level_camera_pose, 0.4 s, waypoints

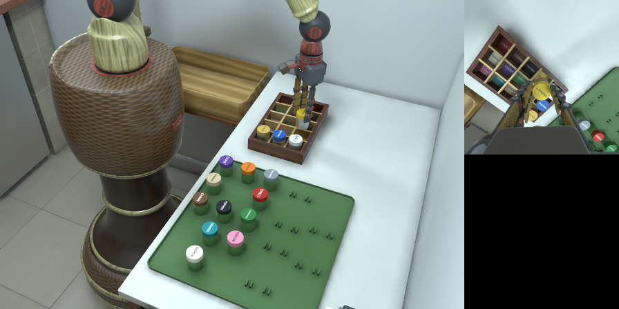R 221 830 1132, 0 100 0, 35 0 -94, 39. Camera 1702, 0 66 75, 100 0 0
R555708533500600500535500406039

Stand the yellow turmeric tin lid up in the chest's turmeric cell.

R555714533500600500535500406036
